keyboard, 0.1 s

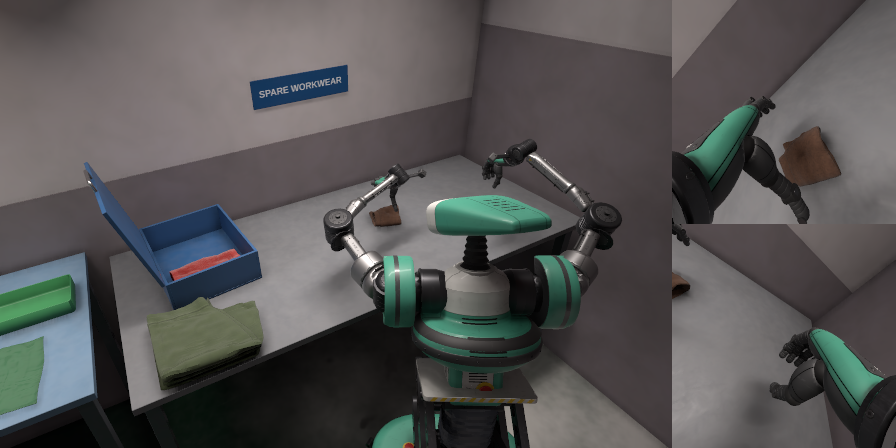R 553 800 1483, -4 99 13, -26 -14 96, 43, tips 15 18 124, 21 76 125, 4 76 125, -12 76 122, -28 78 109. L 174 896 1535, -4 99 14, 26 15 -96, 96, tips 15 36 106, 21 -130 107, 4 -131 108, -13 -131 104, -31 -124 85. Base. Camera 1003, -2 55 84, 100 4 0

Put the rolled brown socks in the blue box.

L> f1
